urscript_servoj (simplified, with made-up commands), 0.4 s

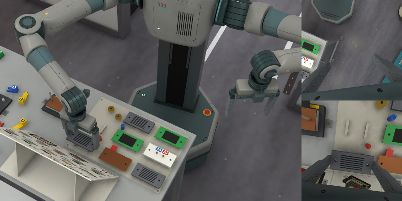R joints 92 37 -98 95 -89 83 -113, 641 -209 901, 0 0 -100, 17 99 0, 119. L joints 129 66 -110 124 111 -95 79, 449 361 1091, 0 0 -100, -39 92 0, 128. Torso joints 679. Base. Camera 1326 264 2279, -56 -17 -81, -31 95 2
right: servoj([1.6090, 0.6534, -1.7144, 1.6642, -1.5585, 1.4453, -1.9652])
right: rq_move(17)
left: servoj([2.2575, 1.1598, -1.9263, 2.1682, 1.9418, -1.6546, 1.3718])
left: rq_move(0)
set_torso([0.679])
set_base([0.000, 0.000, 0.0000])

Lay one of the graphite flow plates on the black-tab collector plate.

right: servoj([1.7236, 0.7695, -1.6789, 1.7851, -1.4696, 1.5439, -1.9656])
right: rq_move(27)
left: servoj([2.2573, 1.1595, -1.9264, 2.1697, 1.9413, -1.6537, 1.3734])
set_base([0.000, 0.000, 0.0002])
